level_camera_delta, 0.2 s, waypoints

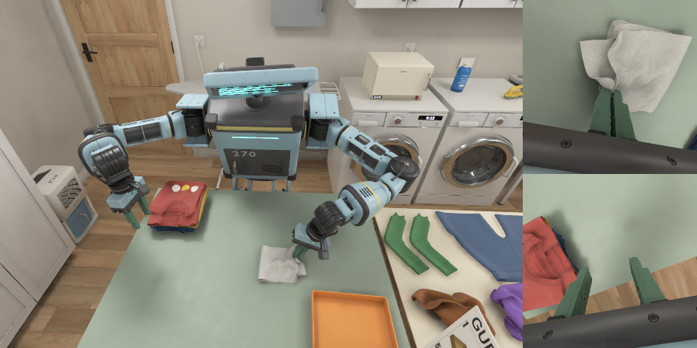R -374 660 619, 14 99 -4, -25 -1 -97, 49. L 108 832 608, -41 91 3, -91 -41 9, 2. Base. Camera 869, -1 62 78, 100 1 0

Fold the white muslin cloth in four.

R500500500 L498501500501500509498 B500500500
